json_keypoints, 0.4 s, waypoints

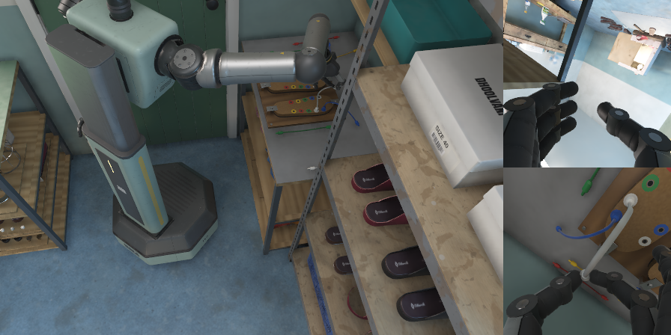R 566 -533 945, 26 -37 -89, 9 93 -36, 5, tips 0 -14 143, 23 78 145, 0 9 144, -23 89 140. L -81 305 652, -99 -9 -6, 11 -95 -30, 22, tips 0 21 145, 23 -19 147, 0 -19 147, -23 -19 147. Base. Camera -577 -866 2089, 46 28 -84, 57 -82 4
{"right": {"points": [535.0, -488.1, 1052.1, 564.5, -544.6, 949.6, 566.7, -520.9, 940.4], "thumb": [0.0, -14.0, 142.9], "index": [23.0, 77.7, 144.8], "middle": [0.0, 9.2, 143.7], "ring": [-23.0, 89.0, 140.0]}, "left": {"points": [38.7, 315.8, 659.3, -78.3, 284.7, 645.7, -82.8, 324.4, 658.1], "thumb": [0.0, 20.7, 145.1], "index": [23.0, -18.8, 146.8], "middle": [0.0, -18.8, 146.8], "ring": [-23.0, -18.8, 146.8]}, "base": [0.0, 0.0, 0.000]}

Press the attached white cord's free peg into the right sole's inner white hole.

{"right": {"points": [534.6, -455.3, 1040.0, 573.5, -507.5, 938.7, 564.2, -492.5, 929.4], "thumb": [0.0, 8.2, 131.2], "middle": [0.0, -22.3, 123.8], "ring": [-23.0, 89.3, 140.2]}, "left": {"points": [39.0, 315.6, 659.5, -78.0, 284.5, 645.9, -82.5, 324.2, 658.3], "thumb": [0.0, 21.3, 145.1], "index": [23.0, -18.5, 147.0], "middle": [0.0, -18.5, 147.0], "ring": [-23.0, -18.5, 147.0]}, "base": [0.2, 0.1, 0.000]}
